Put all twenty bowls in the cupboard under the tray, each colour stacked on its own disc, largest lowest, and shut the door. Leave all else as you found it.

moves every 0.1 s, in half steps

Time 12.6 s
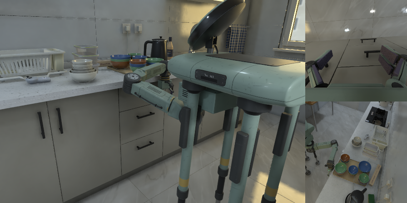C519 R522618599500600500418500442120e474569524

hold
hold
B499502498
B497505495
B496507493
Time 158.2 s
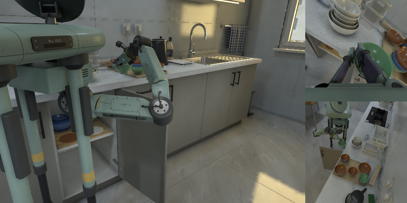C519 R450547541437552558542461582008e511577441

R497564418476482520500
R496572434478488528500e474590456
R497578448481494532500e464598453
R496586454483498534500
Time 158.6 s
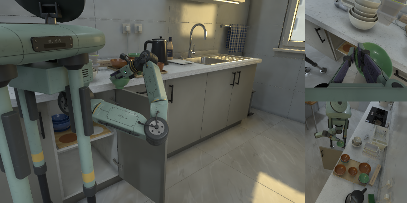C519 R449564524421546541539485591008e506596431

R489590465485500533500
R482594477486502529500
R471600494488504525500e425600472
R463594511489504517500e432578484
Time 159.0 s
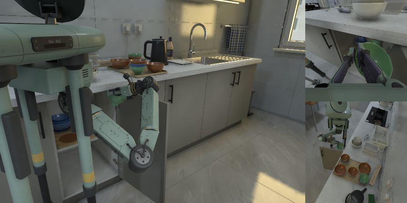C519 R446582519413531538541502591008e490621424

R454586526493502509500e448562501
R447580537496502502500e461548511
R444574547
R440566553500500496500
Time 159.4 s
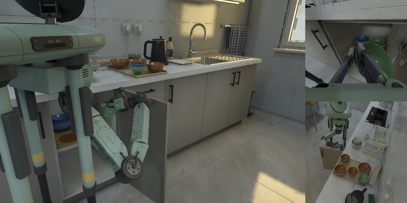C519 R434603527412526539542510590008e480633426

R439560558501500492500
R435558564503500490500
R433552566503502490500
R434548568503502490500
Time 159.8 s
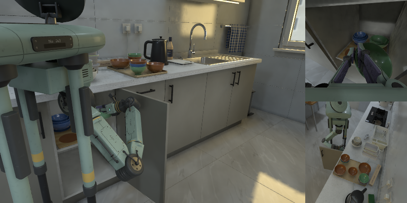C519 R420616540413531538542506591008e480637436

R432544572505502490500e500518568
R434540572507502489500e494518573
R432534574509504489500e495514577
R430530576509504489500e493510581
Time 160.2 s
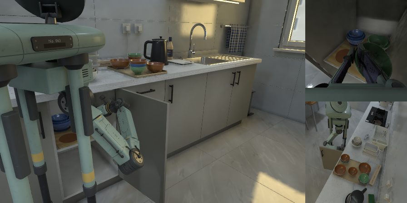C519 R405625555415536540542499591008e479641452

R429524578509506489500e487510585
R433518578509508491500e481508582
R429514580511508491500e475508584
R429510582513508491500
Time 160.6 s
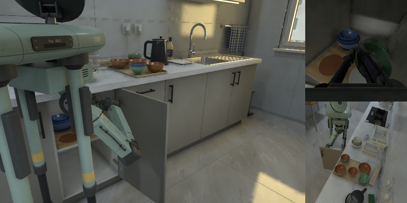C519 R388630572419539545545491589008e476643471

R431504582513510493500
R431500580514510495500
R434498578511512493500
R442498573509512493500
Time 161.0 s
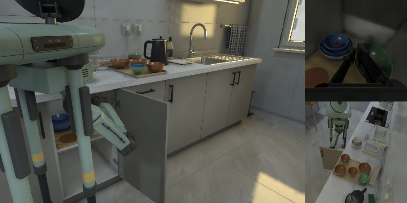C519 R373631589425539553549481585008e469641489

R451502564507512493500
R462508553503514494500
R476516542495514492500
R490526529489512491500
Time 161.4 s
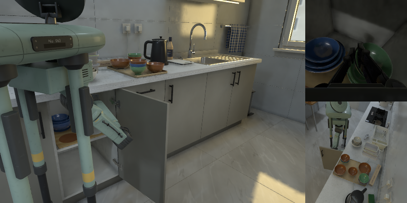C519 R364634600432543559555478580008e462640501

R502538518485512489500
R505544510483512491500
R505538506488508495500
R502528504494504497500
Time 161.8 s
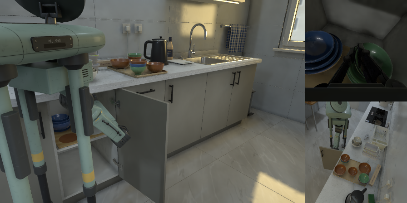C519 R364643603439554558560484578008e459639503

R502514502
R500504500
hold
hold
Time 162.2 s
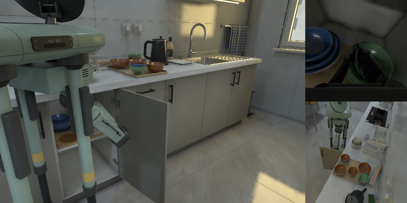C519 R364645603440555558561484578008e458640503

R500500500500500500517
hold
hold
hold
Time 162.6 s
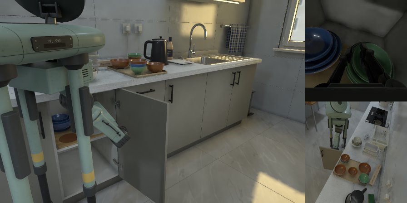C519 R364645603440555558561484578024e458640503

hold
hold
R500490500500500502500
R500476500505498506500
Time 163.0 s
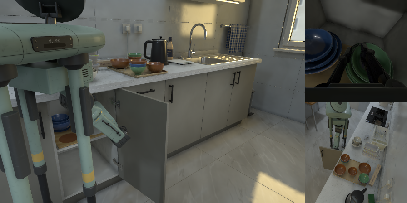C519 R364644603439554558561484578025e459640503

R505464494508494505500
R513458487512492505500
R524460474516486503500
R536470457518482498500
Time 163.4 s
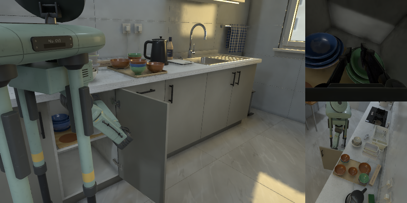C519 R368636599433546558555478581025e463640500

R551474441520478498500
R560480429518478498500
R567484422514478501500
R567486420512480503500
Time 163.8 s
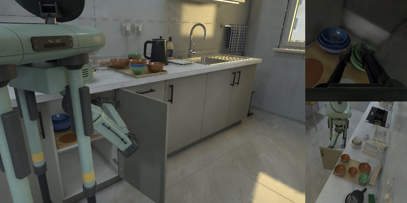C519 R382631584425539553543467584025e473641483

R571484420510482503500
R571482418506484505500e534494405
R569482420505486508500e524494404
R569480422503488510500e516492404
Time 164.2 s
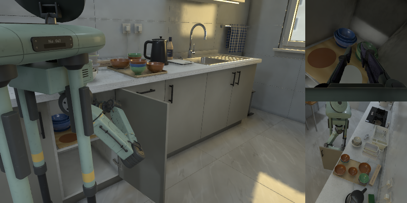C519 R397627566418532548536463586025e480640462

R570476424503490510500e508490407
R572474426501492510500e500490410
R570472428499494512500e495490416
R570468428499494512500e491488420
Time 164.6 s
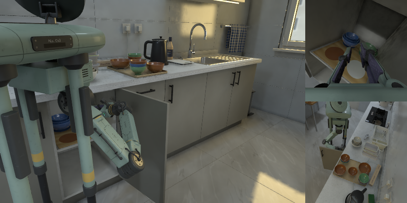C519 R413621550414524545536465587025e480638441

R572462429497496512500e490486427
R572458431497498512500e490484433
R571452436495500508500e495480444
R571444440493502507500e504474451
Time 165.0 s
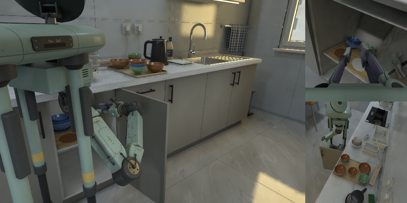C519 R426613537413519545538469587025e478635426

R570434448492502505500
R564430456490504501500
R561420467488506495500
R554412479485506491500
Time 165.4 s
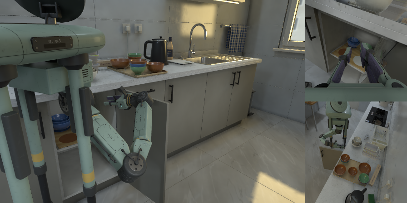C519 R442595527416525548542476587025e484625419

R546410496485504487500
R533414511487504487500
R521420528487506485500
R512426547489506485500e566384548
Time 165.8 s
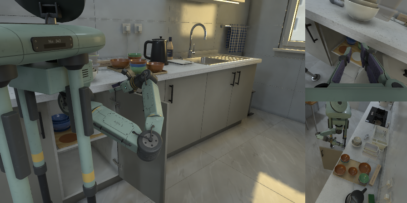C519 R448577531421539547543481588025e500603423

R502434566491504485500
R495442583493506485500
R488448593495508484500
R487452600495508484500
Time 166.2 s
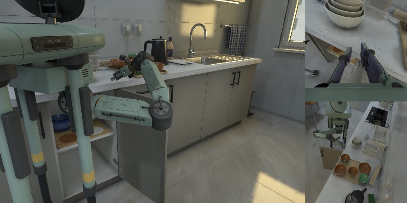C519 R447565549428552547544481588025e511579440

R485458600495508484500
R483464602497508484500
R483468602499508486500e494416589
R485470602499510488500e485424586
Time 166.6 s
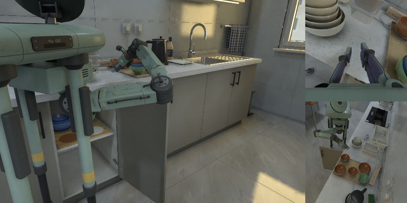C519 R443557570437561548546479586025e512558461

R483472604499510488500e478428588
R483474606499508490500
R485478606499508490500
R485480606499508490500
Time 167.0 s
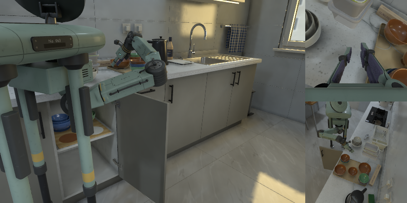C519 R439552593444566550548477585025e506545481

R483482606501508492500
R485484606503508494500
R487488608503508494500
R485490608503506494500
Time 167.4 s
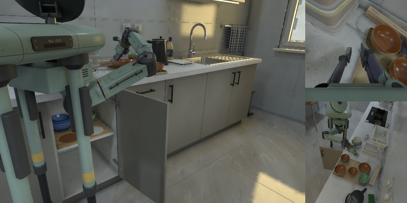C519 R436549616450569553550474582025e495539501

R487492606504506496500
R489494601504506498500
R490496593506504497500
R492498575506504499500
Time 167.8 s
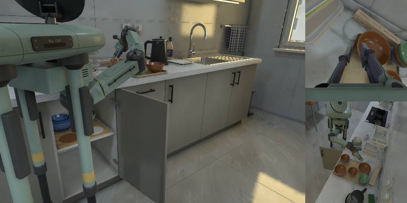C519 R433547636452568555551471581025e481538519

R495500557
R497502538504502500500
R498504522
hold
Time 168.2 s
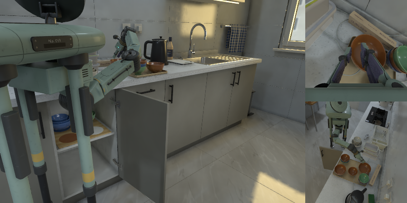C519 R432547643452567557552470580025e473539525

hold
hold
hold
hold
R492506505
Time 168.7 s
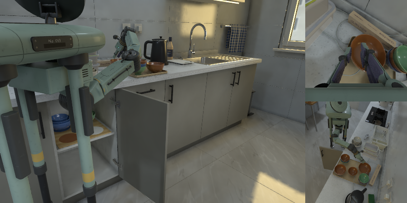C519 R432547643452567557552470580025e474539525

R483516510
R475526512
R473530512
R479532512
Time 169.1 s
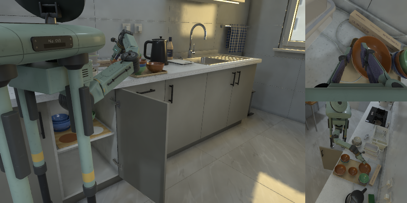C519 R427553646452567557552470580025e472541527

R485534509
R490532505
R494524503
R498514500
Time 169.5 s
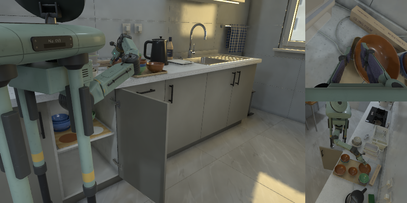C519 R425559647452567557552470580025e473544528

hold
hold
R500498500500500500475
hold
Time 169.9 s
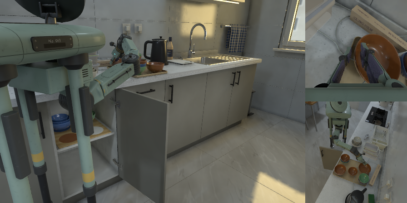C519 R425559647452567557552470580022e473545528

R500500500
hold
hold
hold
